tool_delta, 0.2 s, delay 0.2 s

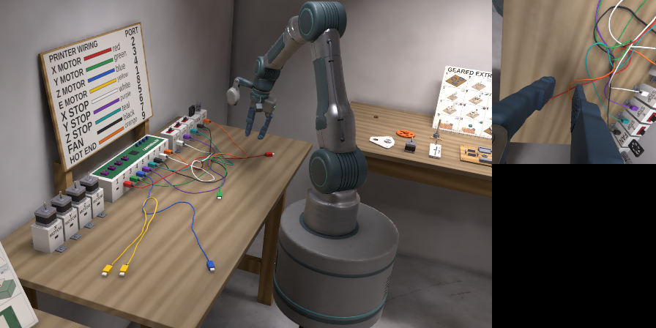R 67 729 1781, -16 98 6, -94 -17 30, 33. Base. Camera 1701, 3 43 90, 100 -7 0

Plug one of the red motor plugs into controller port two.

R495500498500499507500 B500500500
